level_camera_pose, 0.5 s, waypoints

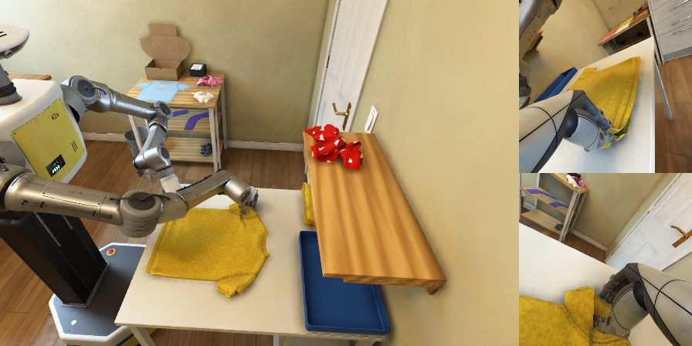R -27 895 805, 1 100 0, 35 0 94, 32, tips 15 26 134, 25 75 135, 6 75 135, -11 75 131. L -325 889 781, 2 100 -3, -63 4 78, 0, tips 18 -46 134, 26 -56 136, 5 -55 135, -11 -52 132. Base. Camera 1697, 2 65 76, 100 -4 0
R493724451501600500535500594032t500500500i500500500m500500500r500500500 L419722445502600497437504578000t500500500i500500500m500500500r500500500 B500500500

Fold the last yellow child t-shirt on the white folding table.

R493725451501600500535500594033i500501500 Lt505462478i493525487m501513493
